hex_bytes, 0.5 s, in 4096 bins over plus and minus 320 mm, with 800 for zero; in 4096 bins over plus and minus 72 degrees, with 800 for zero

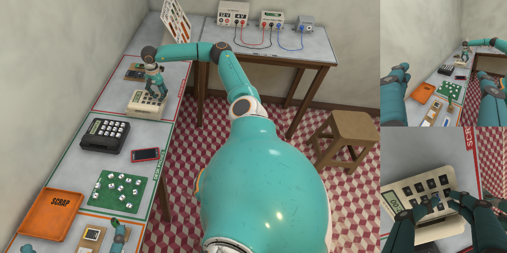R -158 818 867, 5 100 -2, 91 -5 -41, 19, tips 0 -17 144, 12 19 146, -12 18 147. L -198 458 108, -31 17 94, 95 14 29, 126, tips 0 75 145, 12 -74 147, -12 -74 147. Base. Camera 879, 0 77 64, 100 0 0

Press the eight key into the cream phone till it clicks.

8048057C3800800800BA78007F0805800800800800800800800800800800800800000800800800800800800800800800800800800
